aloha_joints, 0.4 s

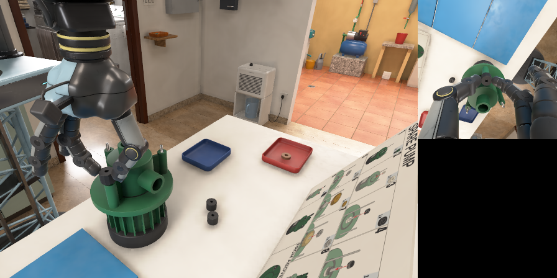R joints 12 24 -2 111 0 47 157, 625 -148 210, -5 -1 -100, -99 -15 5, 21, tips 0 -25 176, 30 95 176, 0 19 178, -30 94 176. Torso joints 565. Base. Camera 896 -412 467, -29 81 -51, 94 35 3
[0.210, 0.417, -0.043, 1.946, -0.006, 0.822, 2.744, 0.14, 0.000, -0.025, 0.176, 0.030, 0.095, 0.176, 0.000, 0.019, 0.178, -0.030, 0.094, 0.176, 0.565, 0.000, 0.000, 0.000]

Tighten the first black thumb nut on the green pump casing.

[0.267, 0.405, 0.037, 1.955, -0.071, 0.814, 2.371, 0.18, 0.000, -0.030, 0.175, 0.030, 0.096, 0.176, 0.000, 0.024, 0.177, -0.030, 0.094, 0.176, 0.565, 0.000, 0.000, 0.000]
